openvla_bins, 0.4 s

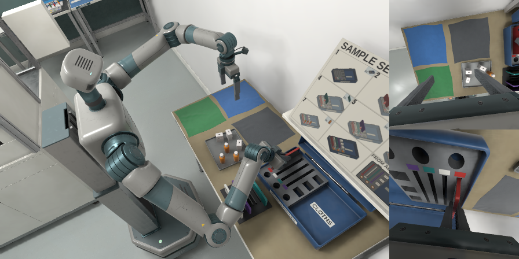R 431 129 1098, 73 14 67, -45 -64 62, 9. L 177 -201 1176, 18 62 77, 40 67 -63, 128. Base. Camera 1078, -18 -62 -77

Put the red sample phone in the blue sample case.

129 132 134 128 128 128 0 128 128 128 128 128 128 255 128 128 128
